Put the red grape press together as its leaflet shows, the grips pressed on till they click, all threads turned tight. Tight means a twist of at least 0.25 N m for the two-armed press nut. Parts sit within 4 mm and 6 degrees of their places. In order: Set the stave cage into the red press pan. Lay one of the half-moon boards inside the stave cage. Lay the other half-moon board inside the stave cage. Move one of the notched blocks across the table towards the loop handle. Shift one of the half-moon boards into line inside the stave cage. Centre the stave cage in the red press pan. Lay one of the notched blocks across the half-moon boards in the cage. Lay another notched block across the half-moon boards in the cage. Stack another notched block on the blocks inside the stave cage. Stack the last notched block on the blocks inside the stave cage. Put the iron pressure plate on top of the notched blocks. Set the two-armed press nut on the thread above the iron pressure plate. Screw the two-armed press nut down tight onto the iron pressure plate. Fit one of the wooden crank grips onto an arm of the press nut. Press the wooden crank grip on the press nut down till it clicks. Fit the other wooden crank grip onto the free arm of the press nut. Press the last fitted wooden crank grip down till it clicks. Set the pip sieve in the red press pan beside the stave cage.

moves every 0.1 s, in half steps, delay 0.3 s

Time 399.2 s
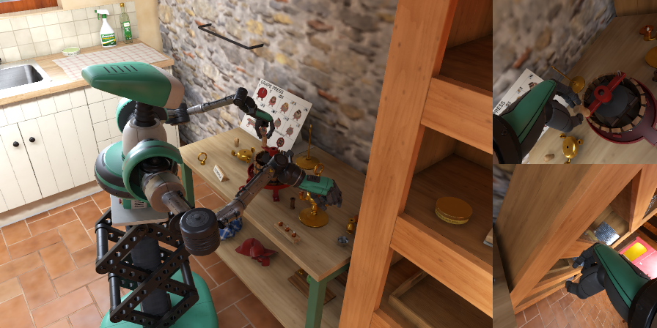C533 R565704513541591491589458481018t515524624i515570626m506543574r490540566l479539560e470680454 L517726663500600500405500469018t515469624i524437626m507437625r490459561l478460555e420711683

L479456548500506500500t500505501i500495500m500495501r500501503
L467496569500508500500t500508501i500493500m500493501r500501503l500500502
L461532582498510501500r500500502
L462546584498510501500t500505500m500496500r500500502l501500502
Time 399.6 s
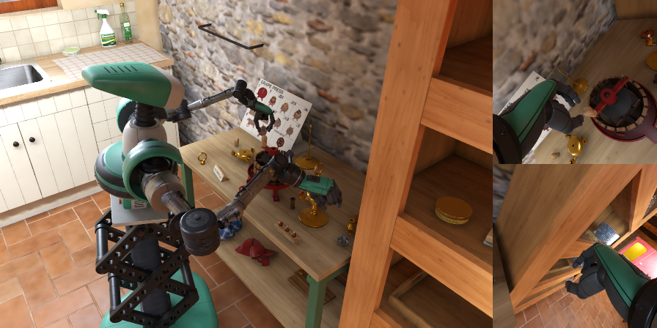C533 R565704512541591491589458481018t515524624i515570626m506543574r490540566l479539560e470680454 L516717665500600500405500469026t515473624i524432626m507432625r490459562l478460556e422707685

L463550583500510500500
L465550582502510499500
L465550580500510500500
L463550581500510500500
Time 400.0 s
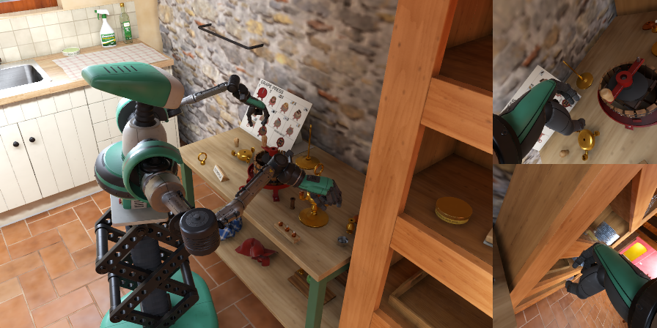C533 R565704513541591491589458481018t515524624i515570626m506543574r490540566l479539560e470680454 L509721681500600500403499476040t515481625i524425626m507426626r490460565l478460558e408704689

L463550581500510500500
L463550581500510500500
L463550581500510500500
L465550580500510500500
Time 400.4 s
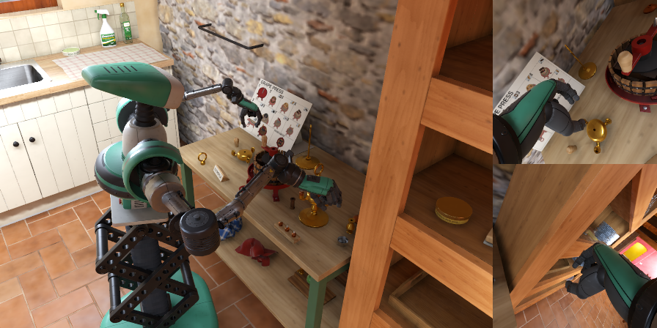C533 R565704512541591491589458481018t515524624i515570626m506543574r490540566l479539560e470680454 L501732699500600500401500483041t515481625i524425626m507425626r490460566l479460559e395701692

L465548580500510500500
L464550578500510500500
L464552578500510500500
L464556578500510500500
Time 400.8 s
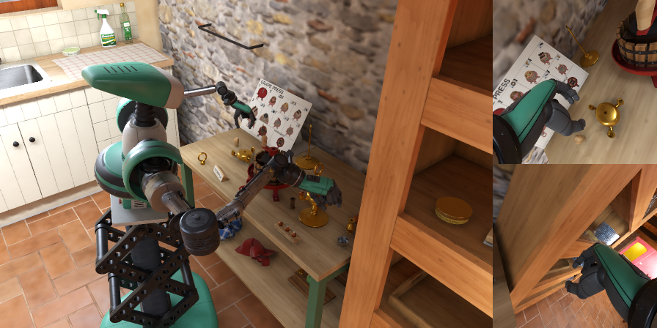C533 R565704513541591491589458481018t515524624i515570626m506543574r490540566l479539560e470680454 L493742716500600500400500491042t515481625i524425626m507425626r490460566l479460559e389699692

L473556562502508499500
L485556535
L492544513
L497520503
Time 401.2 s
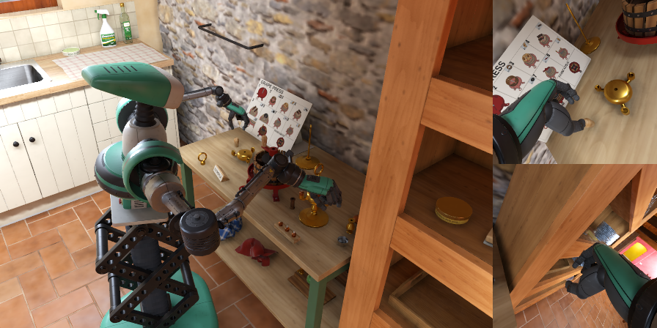C533 R565704513541591491589458481018t515524624i515570626m506543574r490540566l479539560e470680454 L486754734500600499400500498042t515481625i524425626m507425626r490460566l479460559e391703691

hold
hold
hold
hold
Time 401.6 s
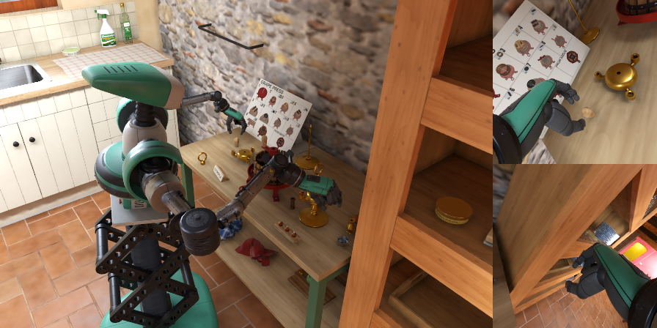C533 R565704513541591491589458481018t515524624i515570626m506543574r490540566l479539560e470680454 L483763739500600500400500500042t515481625i524425626m507425626r490460566l479460559e394707689

L501522497e504502499
L502544495
L503556497
L502558499501502502500
L502546499
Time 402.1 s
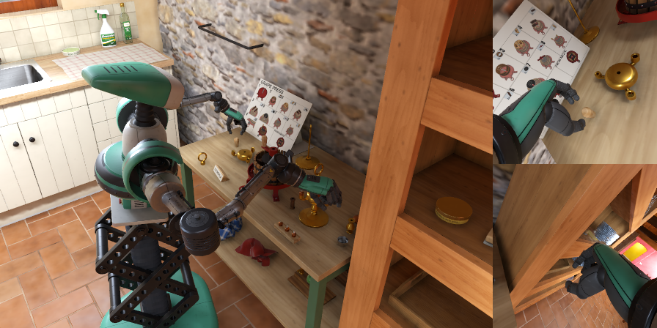C533 R565704513541591491589458481018t515524624i515570626m506543574r490540566l479539560e470680454 L484766738500600500400500500042t515481625i524425626m507425626r490460566l479460559e395708689

L501532497500500500500
L500516500
hold
hold
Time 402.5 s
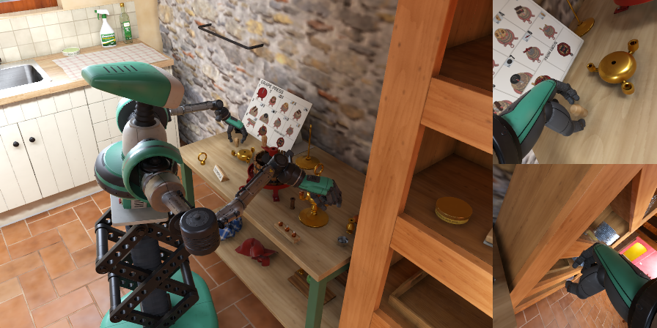C533 R565704513541591491589458481018t515524624i515570626m506543574r490540566l479539560e470680454 L484776738500600500400500501042t515481625i524425626m507425626r490460566l479460559e398712687

Lt500495500i500503500m500504500
Lt500493500i500506500m500506500
Lm500506500
Lt500495500i500506500m500506500
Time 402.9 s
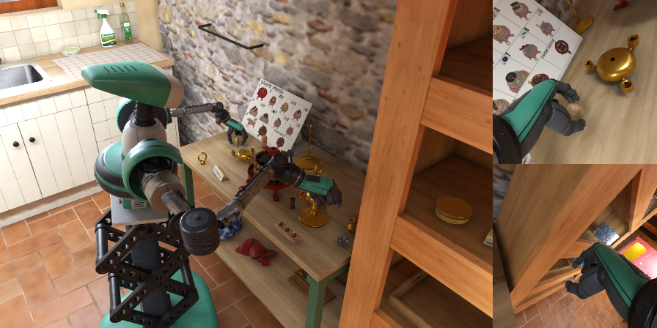C533 R565704513541591491589458481018t515524624i515570626m506543574r490540566l479539560e470680454 L484778738500600500400500500041t515481625i524425626m507425626r490460566l479460559e399713686

Lt500495500i500506500m500506500
Li500506500m500506500
Lt500495500i500506500m500506500
Lt500495500i500506500m500506500
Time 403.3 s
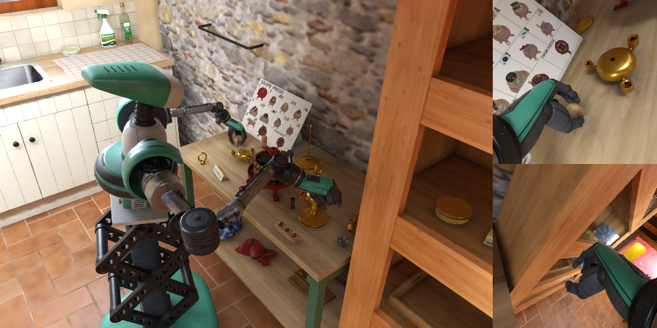C533 R565704513541591491589458481018t515524624i515570626m506543574r490540566l479539560e470680454 L484778738500600500400500500026t515474625i524432626m507433626r490460566l479460559e399713686

Lt500500499i500506500m500501500
Lt500496498i499502499m499503498
Lt501489497i499503498m499505497r500500498l500500499
Lt502483496i499505498m499507497r500500497l500500497
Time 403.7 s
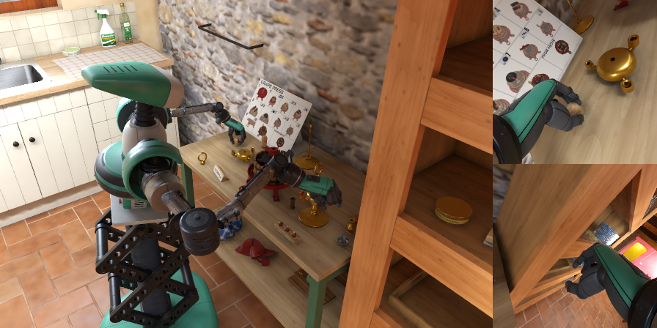C533 R565704513541591491589458481018t515524624i515570626m506543574r490540566l479539560e470680454 L484778738500600500400500500018t515471625i524439626m507438627r490460566l479460559e399713686

Lt502483496i499507498
Lt501484496m500508497r500500497l501500497
Lt501486496i498508497r500500497
Ll501499498
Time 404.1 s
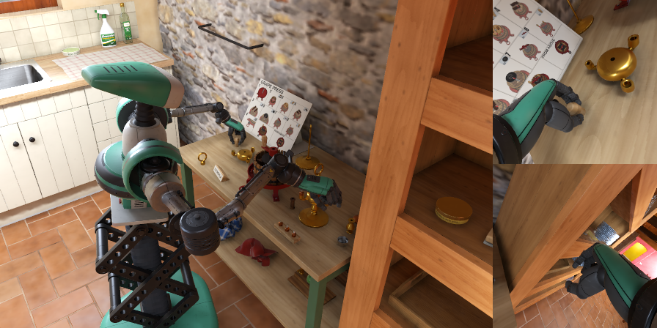C533 R565704513541591491589458481018t515524624i515570626m506543574r490540566l479539560e470680454 L484778738500600500400500500016t515469624i524439626m506438626r490460564l479460557e399713686

Lr500500497l500500498
L500496500
L500478500t500485496r500500497l500500498
L501458497
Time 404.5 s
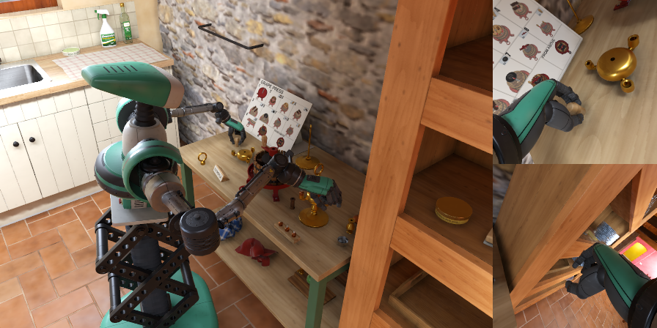C533 R565704513541591491589458481018t515524624i515570626m506543574r490540566l479539560e470680454 L484778738500600500400500500016t515470624i524439625m506439626r491460561l479460555e399713686

L514436486500502500500
L531422472500504500500i499507498r499499499l500499499
L549420457500508500500
L557426450498510501500
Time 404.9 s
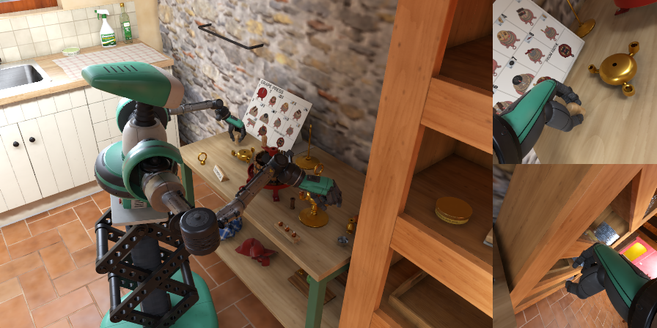C533 R565704513541591491589458481018t515524624i515570626m506543574r490540566l479539560e470680454 L485772737500600500400500500016t515470625i524439625m506439626r491460558l479460553e398711687

L561430445497512499500r500499499l500499499
L562430446499512498500
L560428447500512500500
L559428445500512500500r500498499
